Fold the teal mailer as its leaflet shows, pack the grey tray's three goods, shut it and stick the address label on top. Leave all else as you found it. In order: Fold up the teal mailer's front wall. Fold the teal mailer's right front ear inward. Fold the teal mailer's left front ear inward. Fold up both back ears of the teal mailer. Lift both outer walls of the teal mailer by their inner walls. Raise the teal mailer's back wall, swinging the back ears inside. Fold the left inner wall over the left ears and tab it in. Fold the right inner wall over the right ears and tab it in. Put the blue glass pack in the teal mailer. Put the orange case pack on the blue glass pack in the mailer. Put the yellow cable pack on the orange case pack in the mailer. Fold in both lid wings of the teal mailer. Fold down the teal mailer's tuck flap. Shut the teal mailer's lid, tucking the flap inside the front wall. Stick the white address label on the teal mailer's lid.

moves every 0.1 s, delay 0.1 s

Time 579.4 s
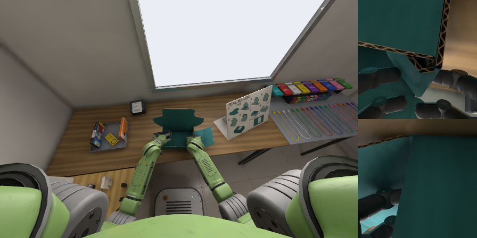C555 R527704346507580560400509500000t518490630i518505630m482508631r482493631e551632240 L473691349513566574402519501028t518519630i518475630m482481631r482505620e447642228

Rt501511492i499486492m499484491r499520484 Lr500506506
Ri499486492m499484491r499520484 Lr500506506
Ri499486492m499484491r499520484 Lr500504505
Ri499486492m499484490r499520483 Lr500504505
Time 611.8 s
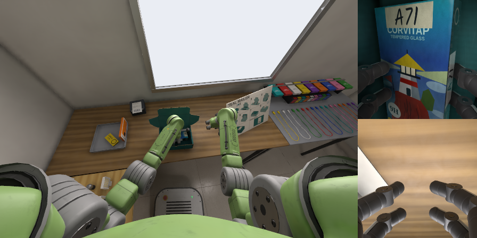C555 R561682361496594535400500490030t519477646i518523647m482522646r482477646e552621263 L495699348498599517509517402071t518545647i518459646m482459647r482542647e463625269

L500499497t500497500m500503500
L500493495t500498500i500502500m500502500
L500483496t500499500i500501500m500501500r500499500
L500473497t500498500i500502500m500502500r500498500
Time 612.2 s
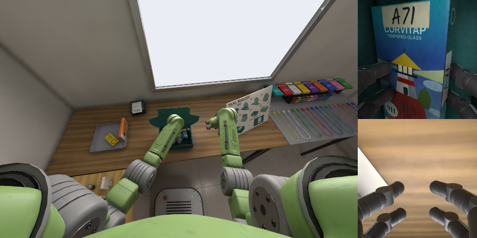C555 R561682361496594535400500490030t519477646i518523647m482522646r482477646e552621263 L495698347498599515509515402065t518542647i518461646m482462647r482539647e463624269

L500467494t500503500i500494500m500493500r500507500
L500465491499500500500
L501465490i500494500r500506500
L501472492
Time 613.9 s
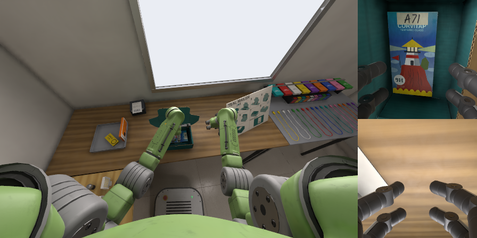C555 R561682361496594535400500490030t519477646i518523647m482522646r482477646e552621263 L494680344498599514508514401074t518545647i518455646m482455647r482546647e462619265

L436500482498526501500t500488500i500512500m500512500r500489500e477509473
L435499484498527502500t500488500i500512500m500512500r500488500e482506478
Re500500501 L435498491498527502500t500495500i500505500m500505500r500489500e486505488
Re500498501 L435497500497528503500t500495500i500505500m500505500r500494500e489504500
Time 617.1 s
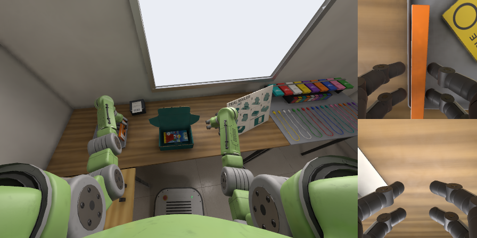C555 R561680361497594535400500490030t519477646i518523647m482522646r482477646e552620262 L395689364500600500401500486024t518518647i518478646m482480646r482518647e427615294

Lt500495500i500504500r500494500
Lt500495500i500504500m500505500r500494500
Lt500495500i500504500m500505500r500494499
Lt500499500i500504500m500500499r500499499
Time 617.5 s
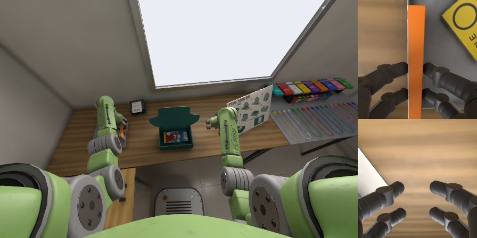C555 R561680361497594535400500490030t519477646i518523647m482522646r482477646e552620263 L395689364500600500401500486015t518513647i518482646m482483647r482513647e427616294

Lt500497498i500504498m500505498r500494497
Lt500496498i500505498m500506498r500493497
Li500504498
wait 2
Lr500494498
hold
L500498498
hold
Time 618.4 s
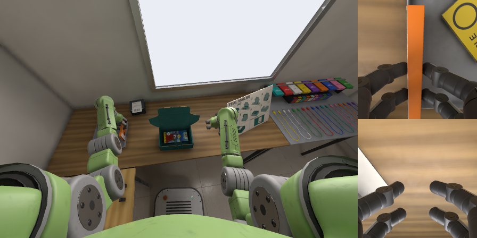C555 R561680361497594535400500490030t519477646i518523647m482522646r482477646e552620262 L395689364500600500401500486013t518512647i518483646m482483647r482512647e427616294

hold
hold
L502477498
L506457496500497500500
L521456488501487499500
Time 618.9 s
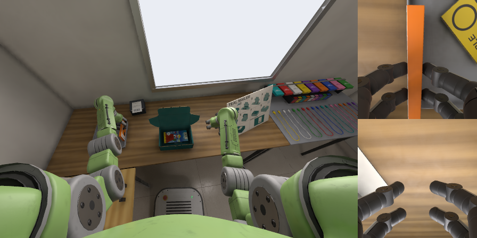C555 R561680361497594535400500490030t519477646i518523647m482522646r482477646e552620262 L395688364500600500401500486013t518512647i518483646m482483647r482512647e427615293

L539470477501477499500
L550481470501471498500e527510465
L553486469501469498500e527510464
L553489470501468498500
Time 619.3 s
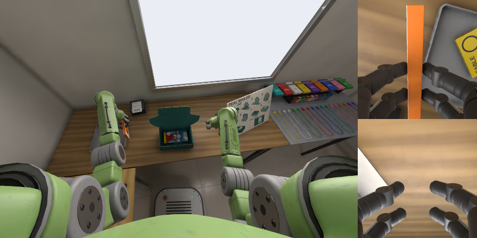C555 R561681361497594535400500490030t519477646i518523647m482522646r482477646e552620262 L408672357500600503408501460013t518511647i518483646m482483647r482512647e435616283

Re500505502 L553491470501468498500
L553491470501468497500
L553491471502468497500
L554491475502468497500
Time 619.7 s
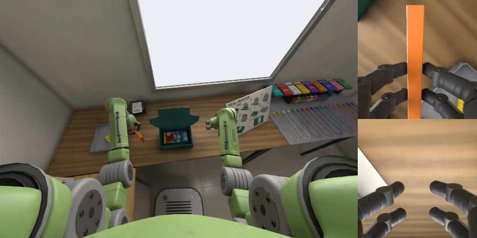C555 R561682361497594535400500490030t519477646i518523647m482522646r482477646e552622263 L429670345501600506435505424013t518511647i518483646m482483647r482512647e445620267

L554492480501468497500
L555493491501468497500e510497489
L555496502502468498500e510499501
L558499512504471498500
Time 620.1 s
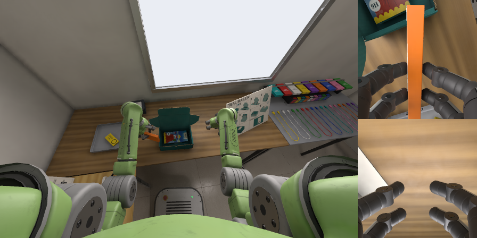C555 R561682361497594535400500490030t519477646i518523647m482522646r482477646e552622263 L451666338500600509474509404013t518511647i518483646m482483647r482512647e450618257

L562500517508477498500
L565502514514486498500
L565504509520495500500
L558514507524499501500
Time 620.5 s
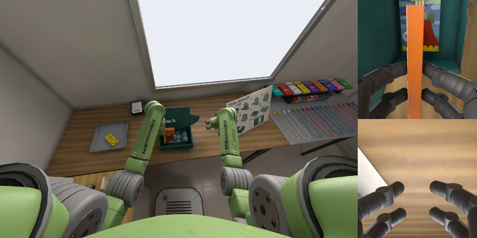C555 R561682361497594534400500490030t519477646i518523647m482522646r482477646e552622263 L476666343497598519507519402013t518511647i518483646m482483647r482512647e456618258

L546524509525501501500
L526534510523501501500
L509539509518501501500
L499536505512501500500
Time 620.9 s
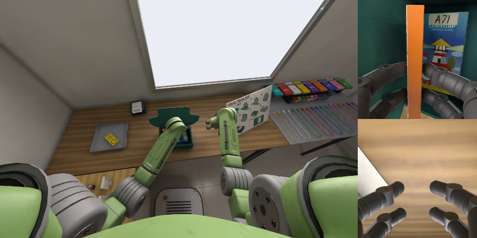C555 R561681361496594535400500490030t519477646i518523647m482522646r482477646e552622263 L495675349495587549507549413013t518511647i518483646m482483647r482512647e457626253

L498528502507501500500
L498515500
L499505499
hold
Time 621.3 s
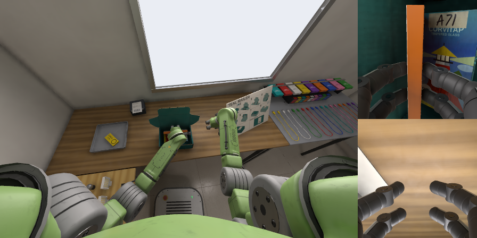C555 R561682361497594535400500490030t519477646i518523647m482522646r482477646e552622263 L495686350495581558506559419013t518511647i518483646m482483647r482512647e456630249

hold
hold
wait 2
L498500499
hold
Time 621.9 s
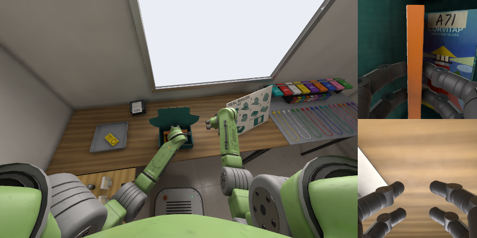C555 R561682361496594535400500490030t519477646i518523647m482522646r482477646e552622263 L495687351495581559506559419013t518511647i518483646m482483647r482512647e455630249

L499500500
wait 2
L500503497498500499500t500499499i500503499m500503499r500498499
L500504496496500499500t500501500i500501500m500501500r500499500
L500504496495500500500i500499500m500499500r500501500
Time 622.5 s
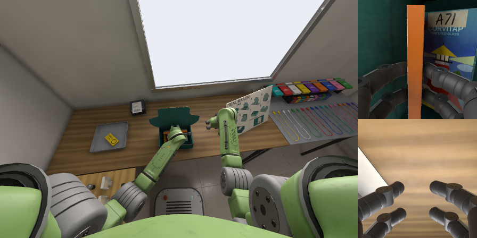C555 R561681361496594535400500490030t519477646i518523647m482522646r482477646e552622263 L495687351495581558506558419013t518512647i518483646m482483647r482512647e455630250

L500503497494500500500t500501500i500498500m500498500r500501500
L500503498494500499500t500502500i500497500m500497500r500502500
L500502498495500499500t500503500i500497500m500497500r500503500
L499502498495500499500t500510500i500491501m500492500r500510500
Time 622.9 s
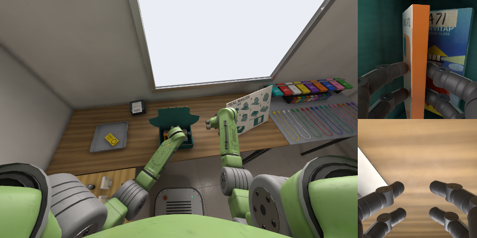C555 R561681361496594535400500490030t519477646i518523647m482522646r482477646e552622263 L495689349495585552507552415016t518514647i518481646m482482647r482513647e457630252

L499502498494500500500t500514500i500486501m500488500r500515500
L500502498494500500500t500517500i500483500m500484500r500517499
L500503498495500499500t500515500i500485500m500486500r500515500
L500504499495500499500i500492500m500492500r500510500
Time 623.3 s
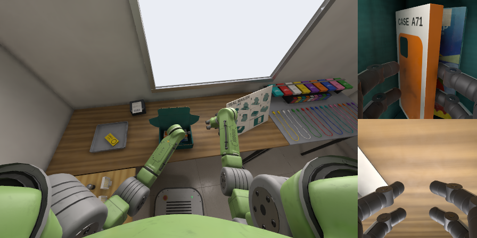C555 R561681361496594535400500490030t519477646i518523647m482522646r482477646e552622263 L495690348496590544507545411045t518529647i518468647m482469647r482528647e458629254

L499505499494500500500i500498500m500497500r500505500
L500504500495500500500t500501500i500502500
L499505499495500499500
L500505500495500499500
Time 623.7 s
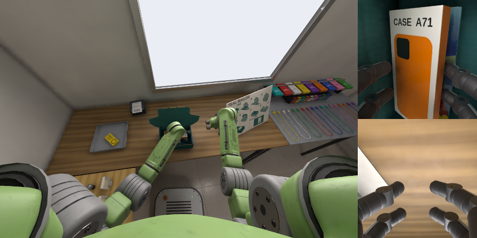C555 R561681361496594535400500490030t519477646i518523647m482522646r482477646e552622263 L495692348496593538507538408061t518538647i518461647m482462647r482538647e459628257

L499506500494500499500
L500506501494500500500
L499506500495500500500
L500503497
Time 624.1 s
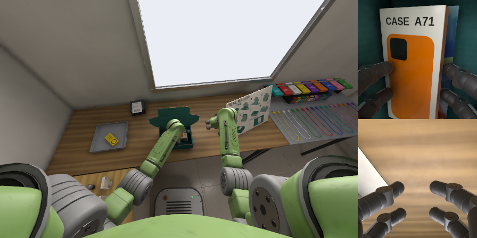C555 R561681361496594535400500490030t519477646i518523647m482522646r482477646e552622263 L495695348497595530508530405060t518538647i518462647m482462647r482538647e461627261

L499498494
L500489494
L500477496499500500500
L501462492492500499500
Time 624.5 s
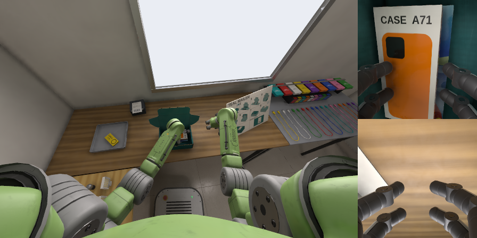C555 R561682361496594535400500490030t519477646i518523647m482522646r482477646e552622263 L495694347497596528508528404059t518538647i518462647m482462647r482537647e461626261

L500456487486500499500
L500468490489500499500
hold
L500498498498500500500
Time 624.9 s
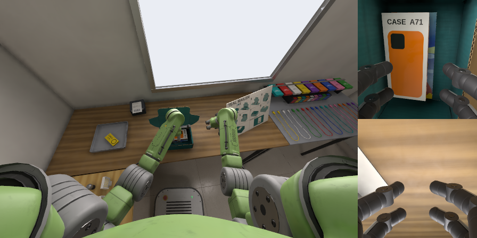C555 R561682361496594535400500490030t519477646i518523647m482522646r482477646e552622263 L495680343499599516508516402059t518538647i518462647m482462647r482537647e461620264

hold
hold
hold
hold
L475499490499504500500t500505500i500495500m500495500r500506500
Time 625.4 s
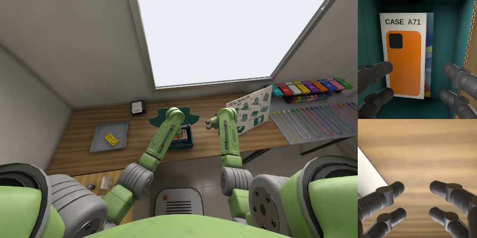C555 R561681361496594535400500490030t519477646i518523647m482522646r482477646e552622263 L495679343499599514508514401059t518538647i518462647m482462647r482537647e462619265

L449498482498509500500t500509500i500491500m500491500r500510500
L435500480498512500500t500508500
L433500485498512501500e483507478
Re500498502 L433503493498512502500e487507489
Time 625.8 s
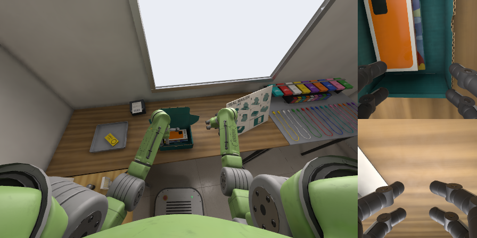C555 R561681361496594535400500490030t519477646i518523647m482522646r482477646e552622263 L476679337501599512495512401075t518546647i518455647m482454647r482546647e455621257

L434505500498512502500e490505499
Re500497501 L434506505498512501500e491504507
Re500499500 L433507507497512501500e490505513
L433505507498511502500
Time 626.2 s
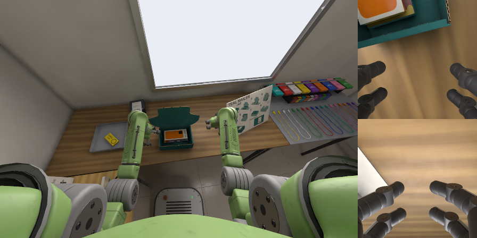C555 R561681361496594535400500490030t519477646i518523647m482522646r482477646e552620263 L449680338502600509479509403077t518547647i518454647m482453647r482547647e450622254

L433505507498511502500
L433506506498512502500
L433506507498512502500
L433506507498512502500
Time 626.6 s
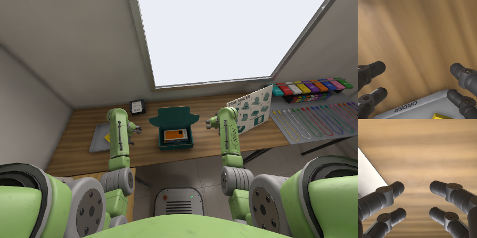C555 R561680361496594535400500490030t519477646i518523647m482522646r482477646e552620263 L422683341502600505463506407077t518547647i518454647m482453647r482547647e445623263

L433505507498512502500
L434505507498512502500
L434505507499511502500
L433505507499511502500
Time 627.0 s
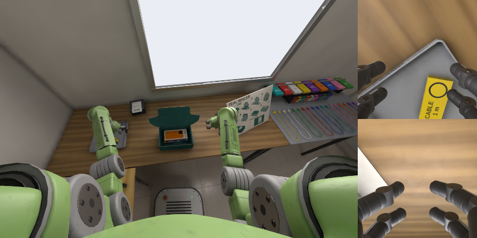C555 R561680361496594535400500490030t519477646i518523647m482522646r482477646e552620263 L395686344501600502448502415077t518547647i518454647m482453647r482547647e434621274

L437505506498511502500
L460502504499508501500
L484500501500503501500
hold
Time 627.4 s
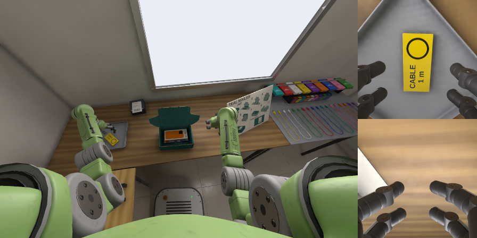C555 R561680361497594535400500490030t519477646i518523647m482522646r482477646e553620262 L375688346501600500437501422077t518547647i518454647m482453647r482547647e420616284

hold
hold
hold
L501499500
